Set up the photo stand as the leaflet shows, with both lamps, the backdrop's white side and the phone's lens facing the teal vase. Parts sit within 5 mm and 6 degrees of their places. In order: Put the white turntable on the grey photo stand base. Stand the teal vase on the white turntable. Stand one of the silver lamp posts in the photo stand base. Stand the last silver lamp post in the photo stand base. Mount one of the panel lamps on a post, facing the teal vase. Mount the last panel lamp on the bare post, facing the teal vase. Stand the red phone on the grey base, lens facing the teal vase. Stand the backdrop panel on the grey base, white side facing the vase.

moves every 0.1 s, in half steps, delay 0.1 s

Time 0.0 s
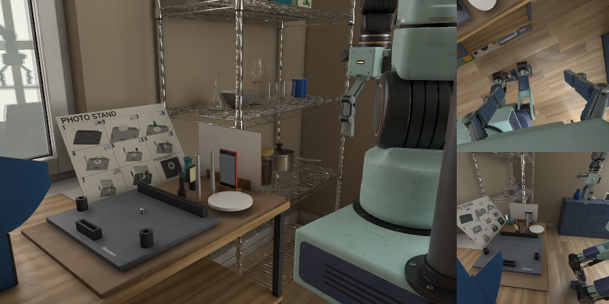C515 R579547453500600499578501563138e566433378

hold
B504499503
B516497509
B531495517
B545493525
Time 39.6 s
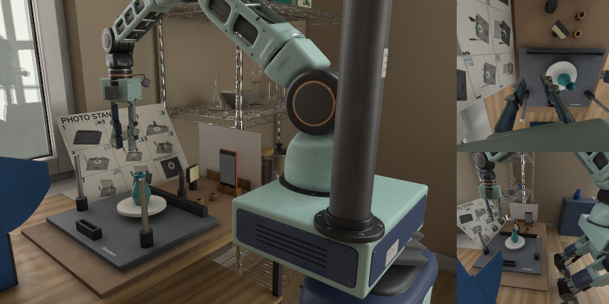C515 R432567512500600499590500456038e489467452

R590532563
R592532565
R592532565
R590532563
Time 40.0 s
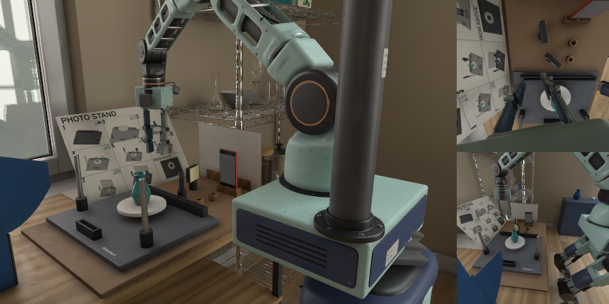C515 R450573524500600499589500455041e494467458

R582532557
R571532552500502500500
R549530535
R528528519
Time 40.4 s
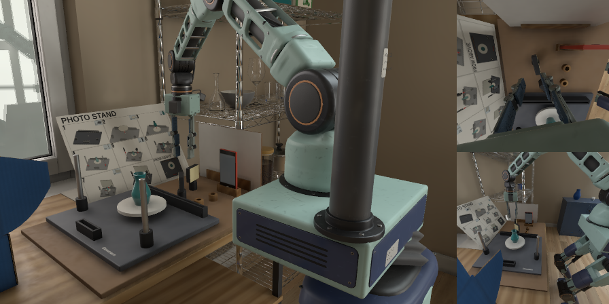C515 R470581538500600499589500454041e502471467

R511516506
R502506501
hold
hold
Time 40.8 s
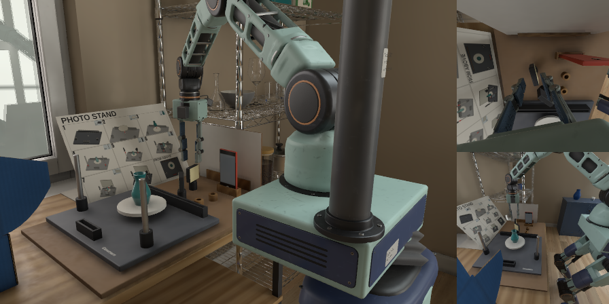C515 R472584539500600499589500454041e502472468

R501518498500504500500
R502538497500506500487
R502552497500504500500
R500552500
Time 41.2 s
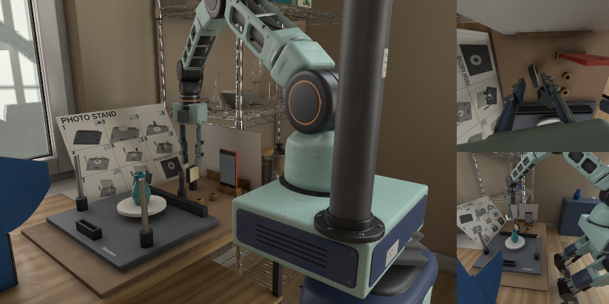C515 R472588539500600499588499452040e501474469

R500532500
R500510500
hold
R500500500500500500472
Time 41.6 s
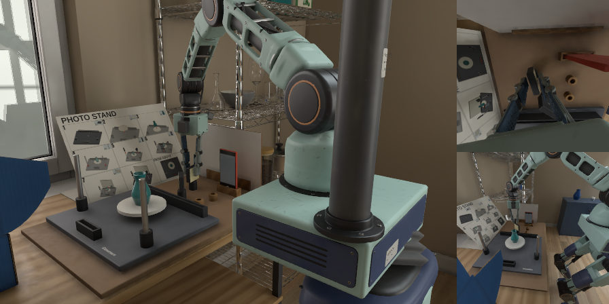C515 R472595539500600499588500452028e500477471

hold
hold
hold
hold
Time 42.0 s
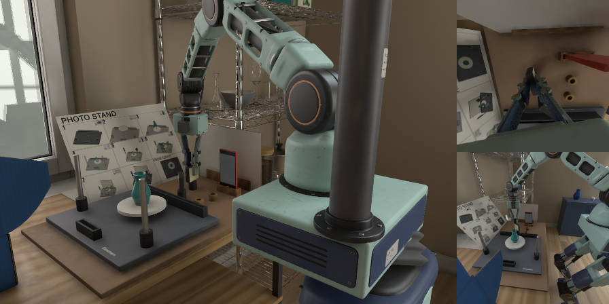C515 R472596539500600499588500452016e500477471

hold
hold
hold
R498474499
R495448496500498500500
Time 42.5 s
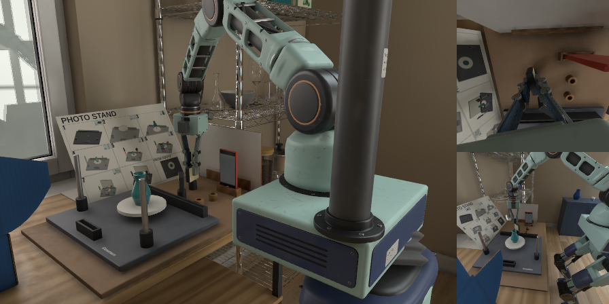C515 R472594539500600499588500452015e500476470

R482420487500494500500
R467406477500492500500
R446408462501490498500
R429424451501490498500
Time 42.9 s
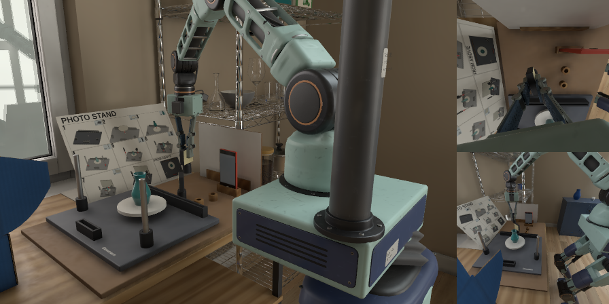C515 R467577535500600500590500456015e501469465

R418444443500490500500
R412454441500488500500
R409460438500488500500
R407462437500488500500
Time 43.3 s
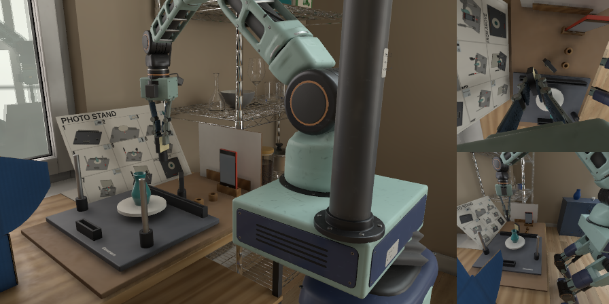C515 R449565523500600501593500464015e496464456

R410462437499488502500
R410462437499486502500
R409462438500488500500
R409464438500488500500
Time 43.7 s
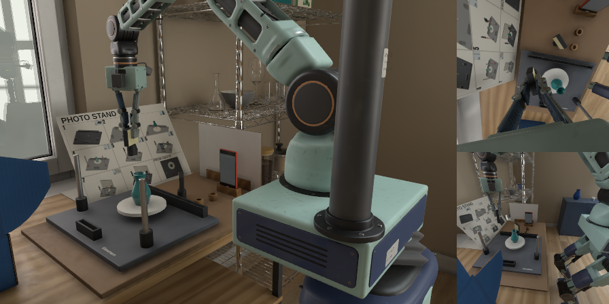C515 R429557509500600501596500473015e490464449

R410464437499488502500
R412464438499490502500
R415470443500492500500
R425480450500494500500
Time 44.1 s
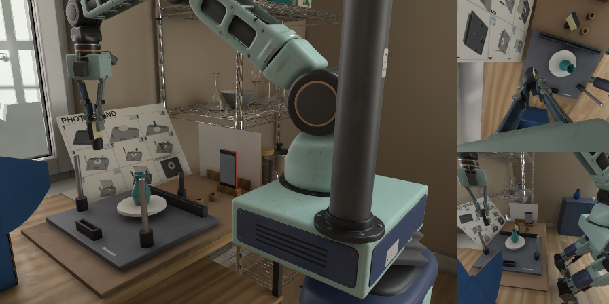C515 R409549496500600500598500481015e481469444

R448496466
R472510481499498502500
hold
R497502498
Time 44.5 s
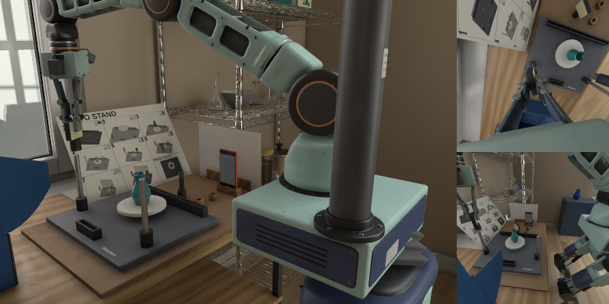C515 R399549489500600500599500483015e474477442

hold
R500500500
hold
R500504500
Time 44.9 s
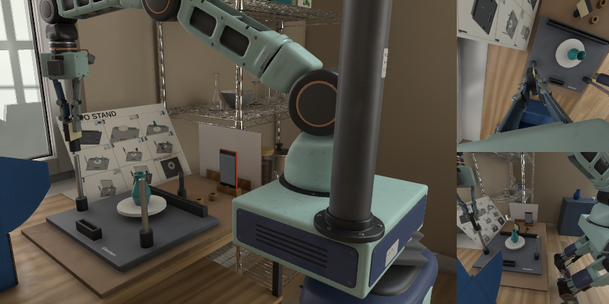C515 R399549489500600500599500483015e474477442

R501508498
R501512498
R501512498
R500512500
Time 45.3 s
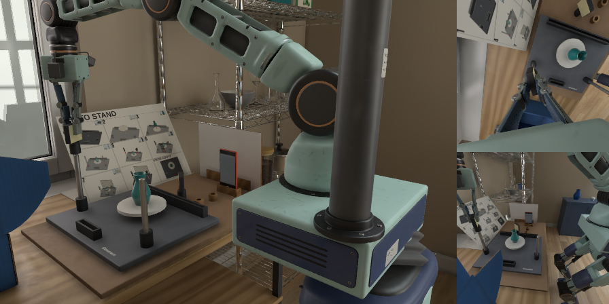C515 R399551489500600500599500483015e474477442

R498510499
R500510500
R500510500
R500512500
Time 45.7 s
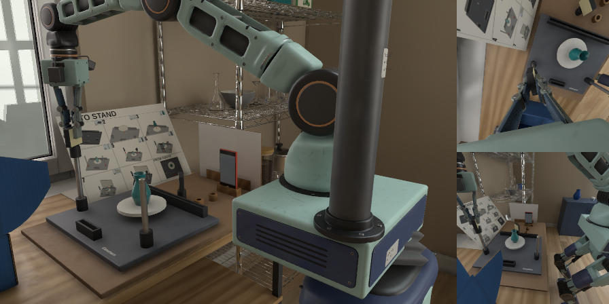C515 R399553489500600500599500483015e474477442

R500512500
R500510500
R500510500
R500512500
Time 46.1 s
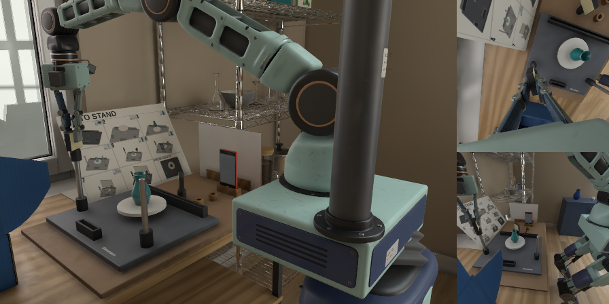C515 R399555489500600500599500483015e473478442

R500510500
R500508500
R500506500
hold
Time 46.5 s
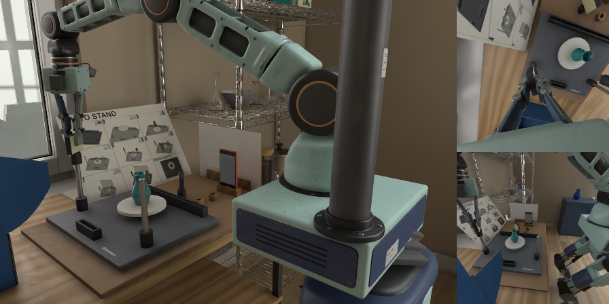C515 R399557489500600500599500483015e473478442

hold
R500502500500500500525
hold
hold
hold
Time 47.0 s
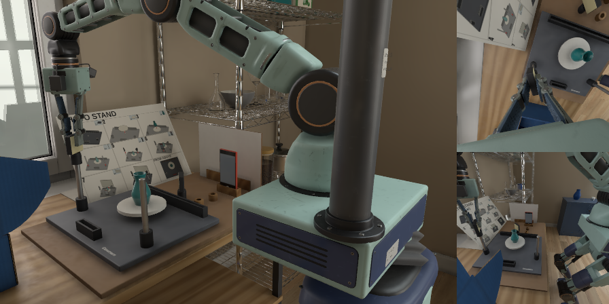C515 R399558489500600500599500483022e473478442

hold
hold
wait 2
R500482500
R500460500
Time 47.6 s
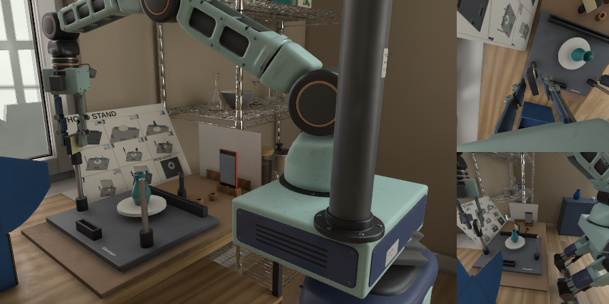C515 R399558489500600500599500483040e473478442

R506436502500492500500
R517426508500482500503
R545450519500468500500
R575488534501454498509
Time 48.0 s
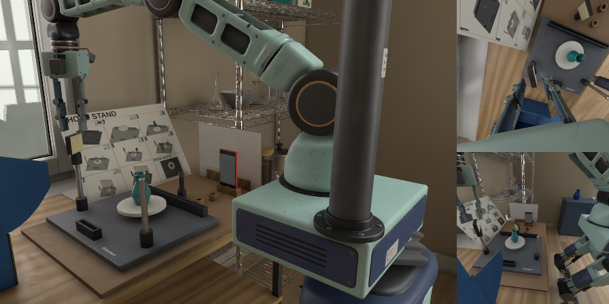C515 R400546489500600500599500489041e475475442

R584520539501444498500
R578536536500440500509
R573542533500438500500
R573542533501438498509
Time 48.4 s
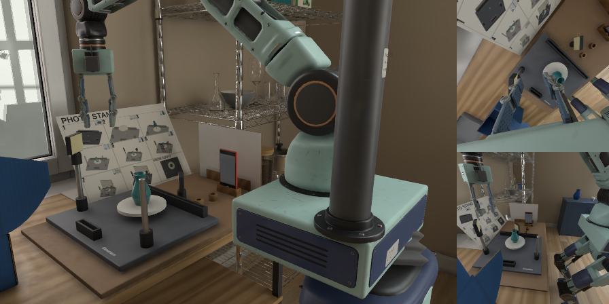C515 R417548497499600500596500528056e487463444

R571542532501438498500
R569542532501436498508
R569540532501436498500
R570540533501436498509
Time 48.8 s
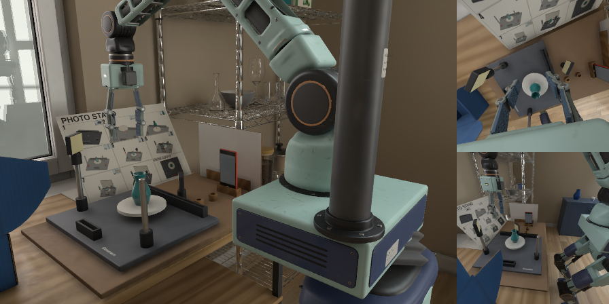C515 R432557504500600501572500569070e496459449

R572542534500436500500e545496534
R572544534500438500503
R575546534501440498500
R573550533501442498500
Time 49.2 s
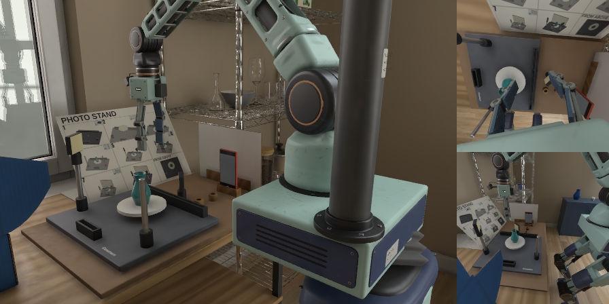C515 R448566511500600500533500594080e505458455

R565554530500448500500
R555558527500458500500
R535552517501470498500
R517540508501482498500
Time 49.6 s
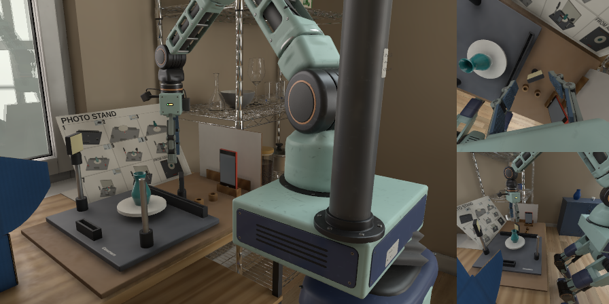C515 R463578517500600500494500600080e512460462

R506522502
hold
R498498499500500500500
hold
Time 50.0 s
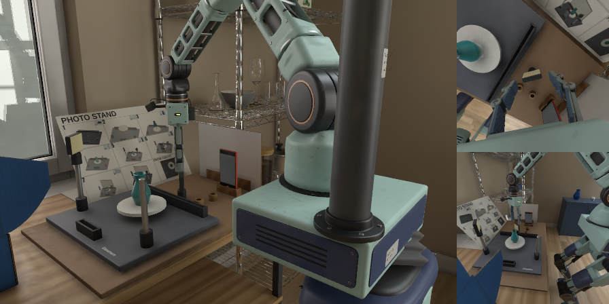C515 R465584518500600500486500599080e512462465

R500504500
R504522498
R506538495
R505542496
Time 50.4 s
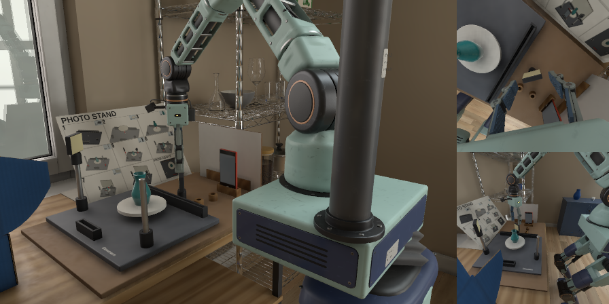C515 R465585518500600500486500599080e512463465

R501536498500500500488
R500530500
R500526500
R500514500
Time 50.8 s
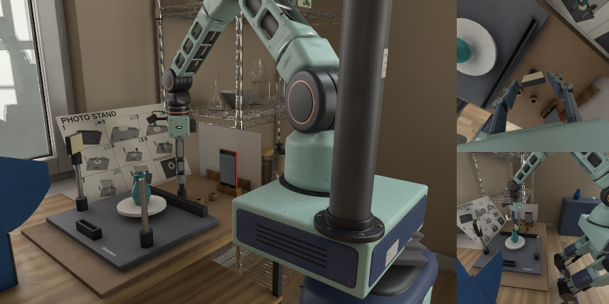C515 R466593517500600500486500599069e510466468

hold
R500500500
R500500500500500500474
hold
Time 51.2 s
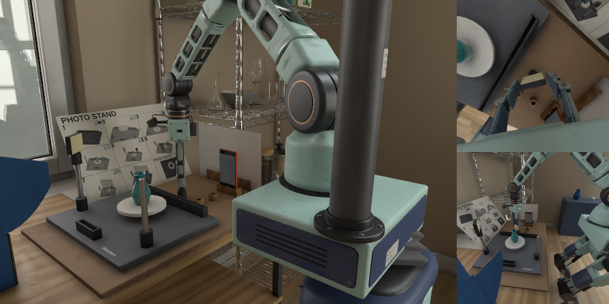C515 R466595518500600500486500599068e510467468

hold
hold
hold
hold
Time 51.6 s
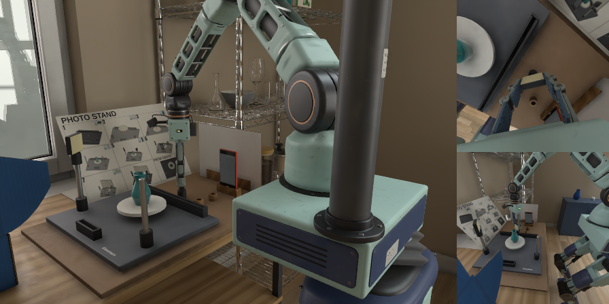C515 R466595518500600500486500599055e510467468

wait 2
R500476493500506500500
R497450480500514500500
R495428451500526500500
R489422422500538500500
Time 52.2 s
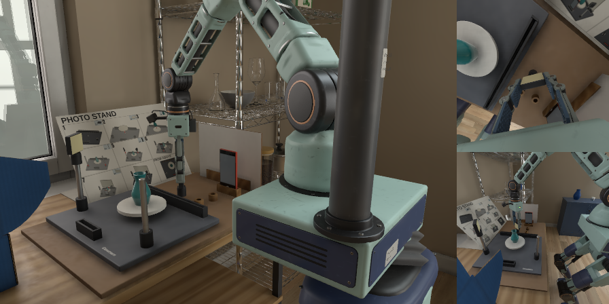C515 R465590516500600500491500600055e511463465

R487426405498548499500
R488434400498552499500
R488440400497554500500
R488440400497558500500
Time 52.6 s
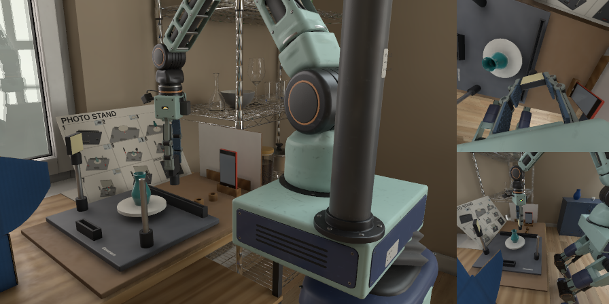C515 R463574497500600501524499597055e512449448

R488442400497558500500
R488444403498558499500
R488442403498556499500
R488440400497556500500
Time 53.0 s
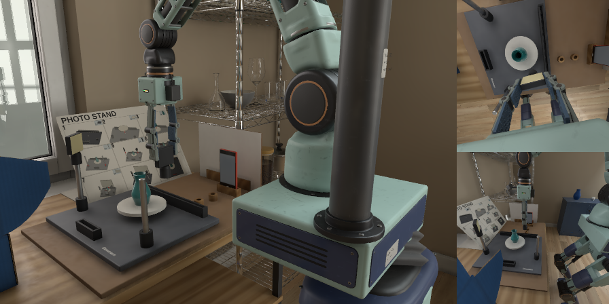C515 R460562476500600501563499578055e517440430

R488442400497554500500
R487444398497552500500
R487454402497544500500
R489468409497536500500
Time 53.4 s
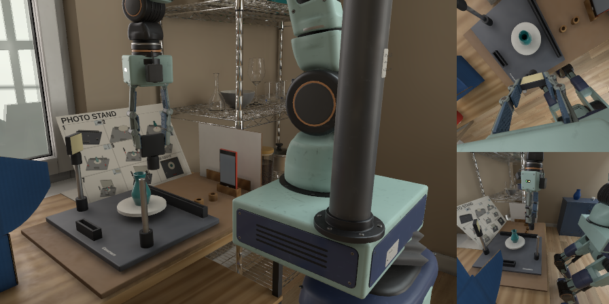C515 R457549454499600501589500546055e525435416

R492498438498524499500
R495520471498512499500
R497520490497506500500
R500508497
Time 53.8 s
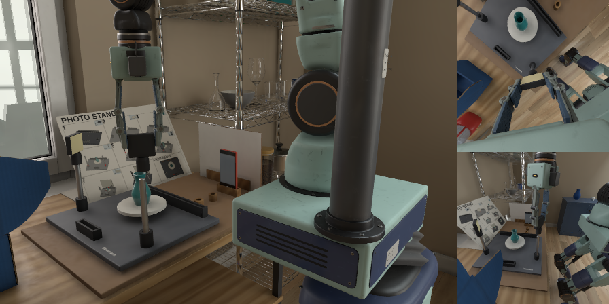C515 R455547440500600501596500528055e527435412

hold
hold
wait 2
R499502502
R497506500
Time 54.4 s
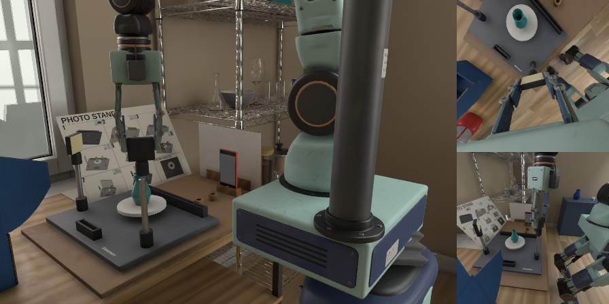C515 R455548439500600500596500527055e527435413

R496508499
R498510499
R500512500
R500512500
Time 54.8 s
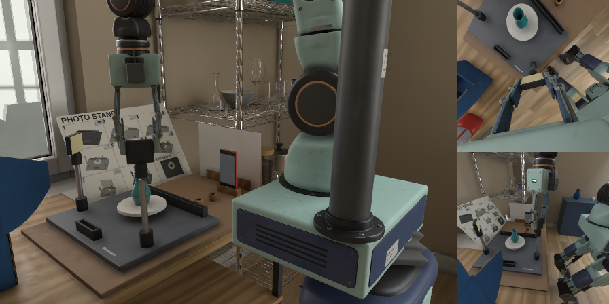C515 R454550439500600500596500527055e526435413

R500512500
R500512500
R500510500
R500510500
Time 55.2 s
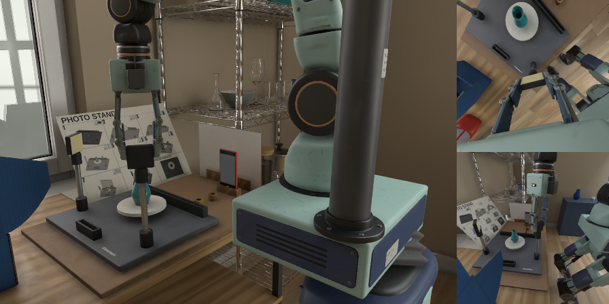C515 R454552439500600500596500527055e525435414

R500510500
R500512500
R501512498
R500510500
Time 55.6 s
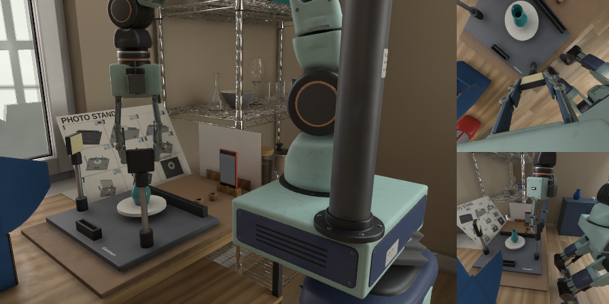C515 R454555439500600500596500527055e523436415

R500508500
R500506500
hold
hold
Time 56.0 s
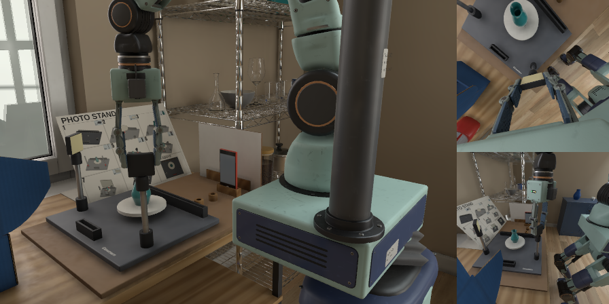C515 R455557439500600500596500527055e522436415

R500502500500500500525
hold
hold
hold
